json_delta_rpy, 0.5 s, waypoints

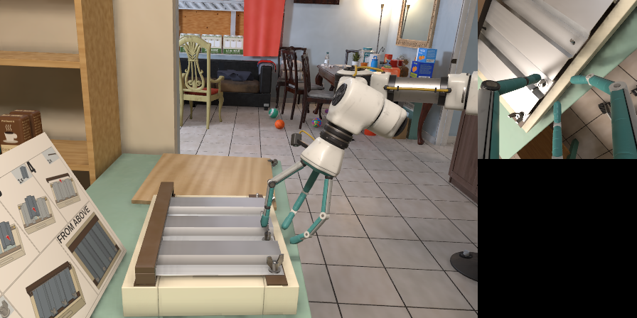R 566 111 85, 39 16 -91, -84 -33 -42, 59, tips 0 -41 200, 29 17 199, -29 17 199. Base. Camera 517 854 483, 18 -93 -32, -98 -21 4

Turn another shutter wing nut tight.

{"arm": {"position": {"x": -21.9, "y": 19.5, "z": -0.6}, "rotation": {"roll": -0.1, "pitch": 0.1, "yaw": -0.1}, "grip": 0.31, "thumb": {"thumb_x": 0.0, "thumb_y": 8.4, "thumb_z": -1.4}, "index": {"index_x": 0.1, "index_y": 0.0, "index_z": -0.1}, "middle": {"middle_x": -0.1, "middle_y": -0.4, "middle_z": 0.1}}, "base": {"forward": 0.3, "left": -0.2, "turn_left": 0.0}}
